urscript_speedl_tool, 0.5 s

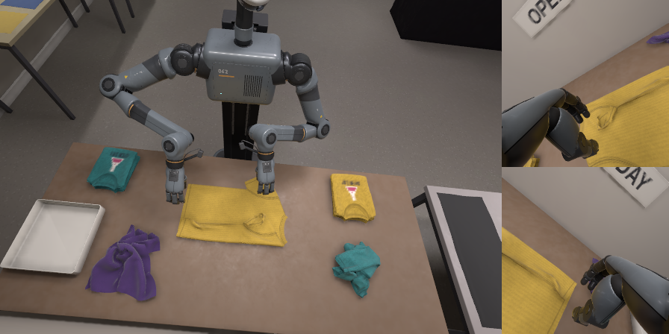R -210 897 375, 0 100 -1, -7 -1 -100, 42, tips 17 17 124, 26 76 125, 6 76 125, -15 77 121. L 104 889 420, -2 100 0, -17 0 98, 42, tips 17 -17 124, 26 -76 125, 6 -76 125, -15 -76 121. Base. Camera 1085, 6 87 49, 100 -7 0

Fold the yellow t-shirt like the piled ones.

speedl(in_tool([-0.002, -0.137, 0.126, 0.00, 0.00, 0.00]), a=5) # right
rq_move(170) # right
set_thumb([0.002, 0.003, 0.000]) # right
set_index([-0.001, -0.006, -0.001]) # right
set_middle([0.000, -0.003, 0.000]) # right
set_ring([0.000, -0.008, 0.000]) # right
speedl(in_tool([-0.054, 0.130, 0.116, 0.01, 0.01, -0.34]), a=5) # left
rq_move(176) # left
set_thumb([0.000, -0.007, 0.000]) # left
set_index([0.000, 0.006, 0.000]) # left
set_middle([0.000, 0.007, 0.000]) # left
set_ring([0.000, 0.006, 0.000]) # left
set_base([0.000, 0.000, 0.000])
